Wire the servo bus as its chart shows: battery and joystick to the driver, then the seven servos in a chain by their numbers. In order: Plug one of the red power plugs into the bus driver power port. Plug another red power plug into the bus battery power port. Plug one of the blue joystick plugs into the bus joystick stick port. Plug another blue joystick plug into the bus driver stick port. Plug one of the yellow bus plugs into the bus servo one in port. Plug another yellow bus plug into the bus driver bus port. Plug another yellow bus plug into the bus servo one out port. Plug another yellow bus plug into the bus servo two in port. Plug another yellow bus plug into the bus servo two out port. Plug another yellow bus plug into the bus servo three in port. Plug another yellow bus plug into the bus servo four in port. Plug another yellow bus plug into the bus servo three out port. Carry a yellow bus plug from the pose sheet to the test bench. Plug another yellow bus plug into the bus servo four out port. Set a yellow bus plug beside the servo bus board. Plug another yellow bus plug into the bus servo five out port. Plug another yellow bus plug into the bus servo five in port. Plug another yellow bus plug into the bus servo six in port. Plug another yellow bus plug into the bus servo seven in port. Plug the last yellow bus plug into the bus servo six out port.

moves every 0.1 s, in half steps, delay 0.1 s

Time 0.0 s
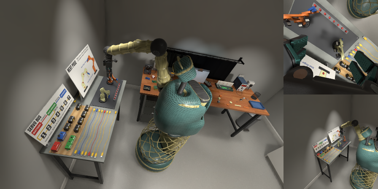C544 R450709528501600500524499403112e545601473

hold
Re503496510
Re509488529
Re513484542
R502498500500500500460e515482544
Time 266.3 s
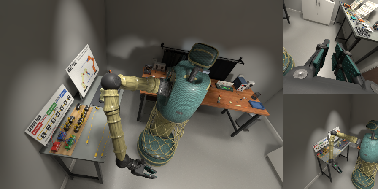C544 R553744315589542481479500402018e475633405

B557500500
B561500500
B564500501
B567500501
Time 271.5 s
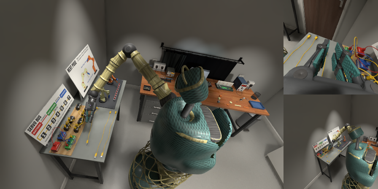C544 R428744411501542409400500499018e495633508

hold
hold
hold
R500500500500500500509
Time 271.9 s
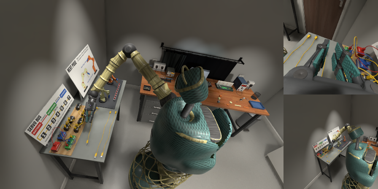C544 R428745411501542409400500499018e496633508

R500500498
hold
hold
R500500498
R501506490498500500500
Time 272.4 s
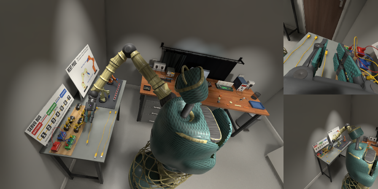C544 R428745411501542409400500499027e495633508

R501516474492500499500
R502538450484500500500
R503560434480500500500
R503576436482500500500
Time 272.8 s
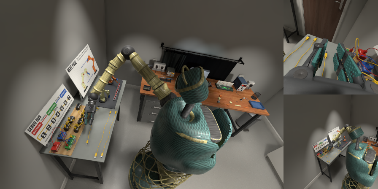C544 R428749405502536407400500498027e492640508

R502580446484500500500
R502580464
R502572480
R501552490
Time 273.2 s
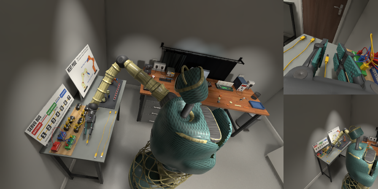C544 R428765394503526404400500497027e482661507

R503532492500500500500
R500514496
hold
hold
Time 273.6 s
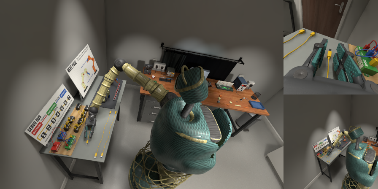C544 R428773392503526403400500497027e479668505

hold
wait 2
R502500502
hold
hold
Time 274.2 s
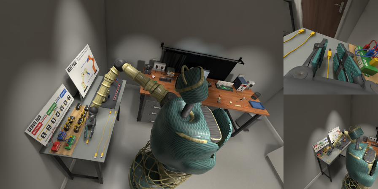C544 R428773392502526403400500498027e480667506

hold
R499500494
R498500486500502500500
R496502477
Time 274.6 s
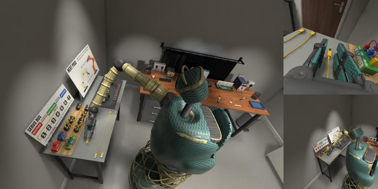C544 R428773392502526403400500498027e479668505

R495504471500502500500
R497510475
R498514484
R499512492
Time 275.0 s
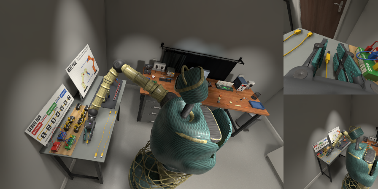C544 R427775387501526403400500499027e478670503

R500508496
R500504496
hold
hold
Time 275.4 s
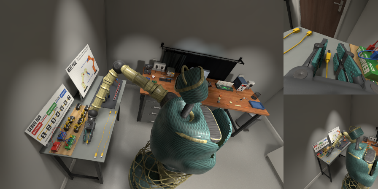C544 R427777386501526403400500499027e477672502

R500500500500500500473
hold
hold
R502498500
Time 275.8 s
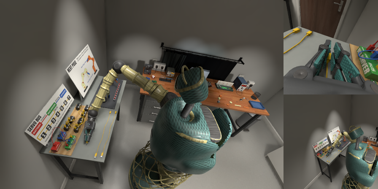C544 R427777386501526403400500499011e477672502

hold
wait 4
R500500498
hold
hold
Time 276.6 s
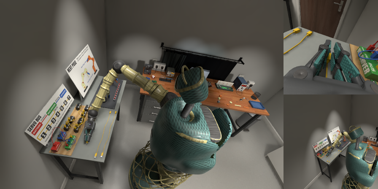C544 R427777386501526403400500499011e477672502

hold
R500484498
R500466500
R500436502504498500500
R503414508508494501500
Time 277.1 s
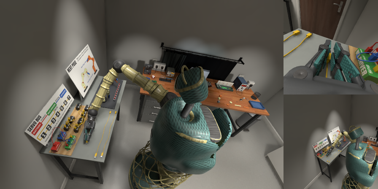C544 R427773386501526403400500499011e477669503

R504404521518484502500e527392491
R504408533526474503500e527382475
R505412543534466504500e523362442
R506414551542458507500e522346410
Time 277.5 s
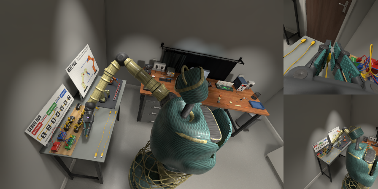C544 R428755390510537407401499489011e483648502

R506424557547454513500
R505446563550450518500
R498468570552448522500
R477488578549448528500
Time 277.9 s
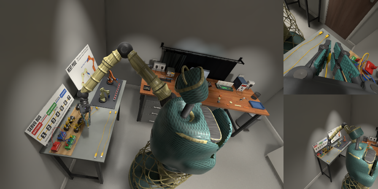C544 R429739403530565430409498458011e488619482

R454498583547448531500
R434502585544448535500
R416502581542448541500
R408502568537446546500
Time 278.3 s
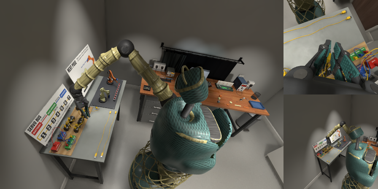C544 R421738420531590468431498428011e489607463

R405508554531448548500
R405520538526448551500e493498459
R409538526522450551500e485508470
R415558519515456548500e476522477
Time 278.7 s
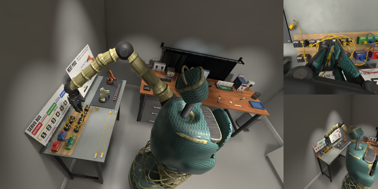C544 R401740432505600497463499407011e488606452

R432572513509464541500e470532485
R459576507505476527500
R481566504502488514500
R494548503
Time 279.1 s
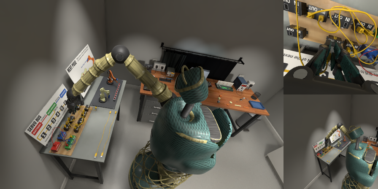C544 R386754435478597502489499401011e482612449

R500528500
R502514500
hold
hold
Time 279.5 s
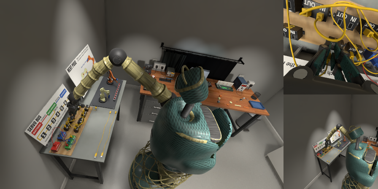C544 R386761435475597502491499400011e479616448

hold
R500500498
R500504498
R500510498
R498512498
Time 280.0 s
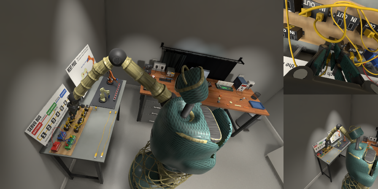C544 R386762435475597502491499400011e479616448

R498510496
R500510496502500500500
R502512498
R502512498
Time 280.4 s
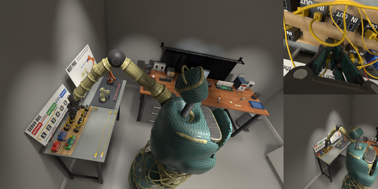C544 R385764435475597502491500400011e478618447

R500512500
R500510500
R500510500
R500510498
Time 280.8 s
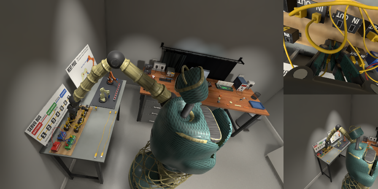C544 R385767435475597502491500400011e476619446

R498514496
R498516498
R498516498
R498516498
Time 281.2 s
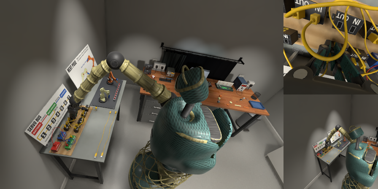C544 R386768435474597503491501400011e476620445

R498520498
R498524498
R498526498
R498502500500500500500
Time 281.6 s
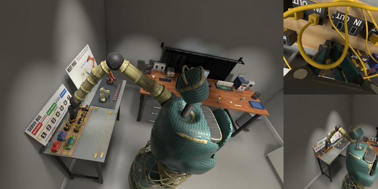C544 R386770435473596503491501400011e475621444

R498502500500500498500
hold
hold
hold
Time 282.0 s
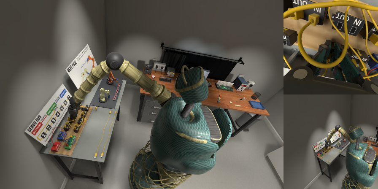C544 R386770435474596503490501400011e475621443

hold
R498504498498498498500
hold
hold
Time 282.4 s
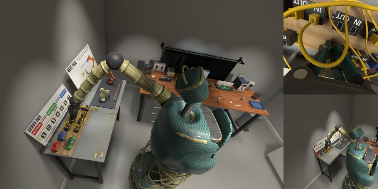C544 R386770435474597503491500400011e475621444

R500500500500500500500
hold
hold
hold
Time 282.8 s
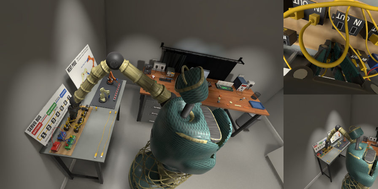C544 R386770435474597503491500400011e475621445

R500500500500500500510
R498500498500500500507
hold
R500500500
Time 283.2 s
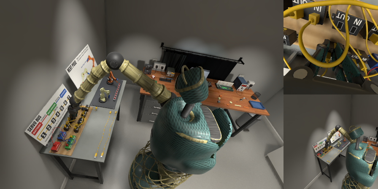C544 R385770435474597502491500400018e475621445

R502498500
R504480498500500498500
R506456499
R512412501500496498500
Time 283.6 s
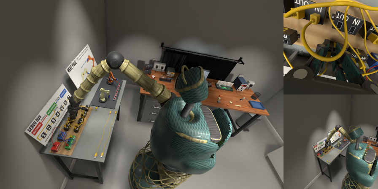C544 R386767435475597502491500400018e476620445

R519374506501488494500
R532378518500472484500
R543412529501454472500
R546456539504440464500
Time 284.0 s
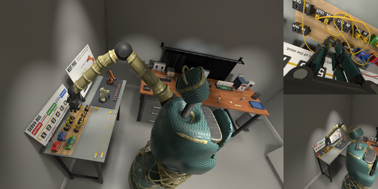C544 R392744437482598500506501400018e487608454

R547484544508432461511
R551498544515430459500e493530547
R553498544520430462500e490522519
R553500546524430466500
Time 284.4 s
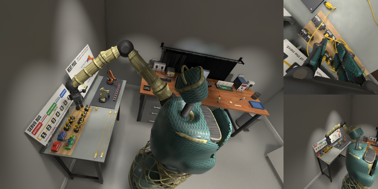C544 R402740447508599506553501415029e489611471

R551502546528430469500
R551506548533428474500
R551512548537428478500
R551532548538430482500e493484439
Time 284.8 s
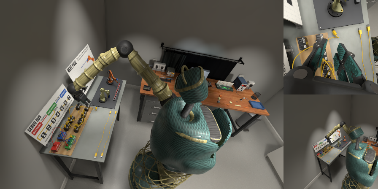C544 R412741457517592535588501453029e488610467

R549554548540430486500e484492426
R545574545539432492500e476502411
R540580541536438498500e469514396
R531580528526456501500e462532409
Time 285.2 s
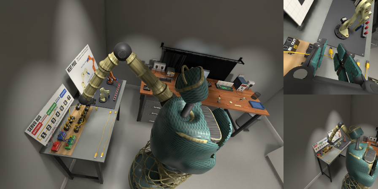C544 R422753467499577563600500501029e486608452

R521580514516474502500e457546437
R509564507508488501500
R504544502
R502522498500498500500
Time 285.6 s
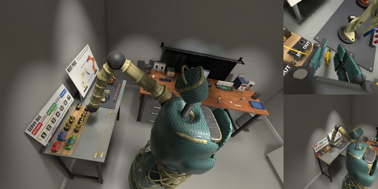C544 R425768471487570570598500518029e478616438

hold
hold
hold
hold
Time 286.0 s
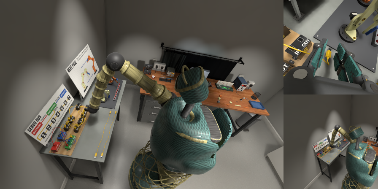C544 R426770470487570570598500519029e477618437

hold
R500500502
R499504506
R498508514
R496512518
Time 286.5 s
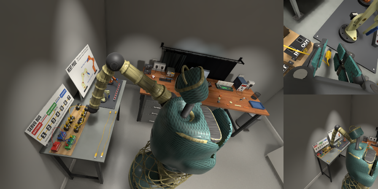C544 R425771471487570570598500519029e476618437

R496514516
R499516510498500500500
R502516504
R502516502e493514507
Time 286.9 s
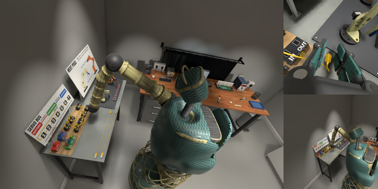C544 R425774474487571569598500518029e475621439

R500512500
R500506500
R500502498
R500500498500500500471
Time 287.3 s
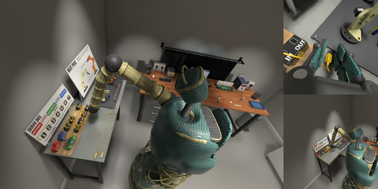C544 R425776475487571569598500518029e474623440

hold
hold
hold
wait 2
R502494496502500500500
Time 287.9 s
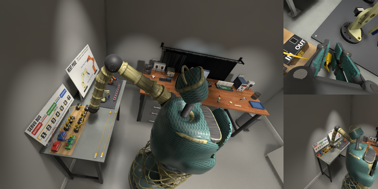C544 R425776475487571569598500518017e474623440

R503488492502502500500
R506478487504506500500
R510474481508508501500
R517478472512514501500
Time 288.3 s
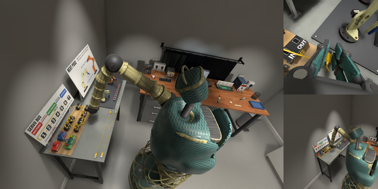C544 R426773473489569571599500516017e474621438

R524486464516522502500
R529496459518530500500e483526454
R531502455520534498500e479536455
R533504453520534498500e479542453
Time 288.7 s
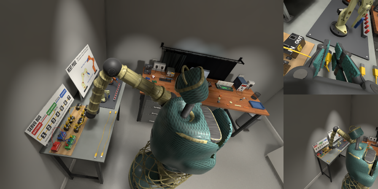C544 R431770465501561580600500499017e473623428

R535506454521534496500
R531506459519532496500
R526508467517528496500
R518512480510518497500
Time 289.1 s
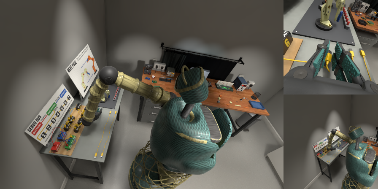C544 R438771456522549585597500475017e469631419

R511516491504510498500
R504518498502504500500
R504520502
R502516502
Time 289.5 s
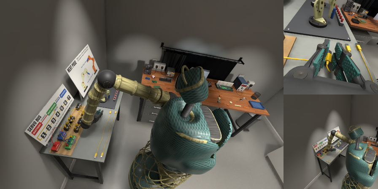C544 R440775454528545585595500469017e467637416

R500508502
hold
R502500500
hold
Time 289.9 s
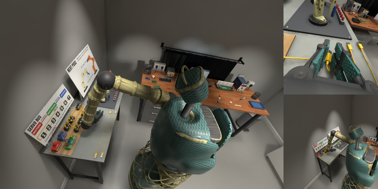C544 R440777455528545585595500469017e466639416

hold
R496496498500498500500
R492492495500494500500
R487486490498486500500e507486495
R481482486496480500500
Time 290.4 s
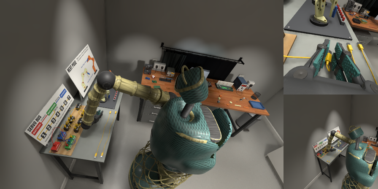C544 R439776454526545585596500471017e467638415

R474484483496474500500
R470492481496468502500
R466496478496464502500
R466500478496462500500e513486473
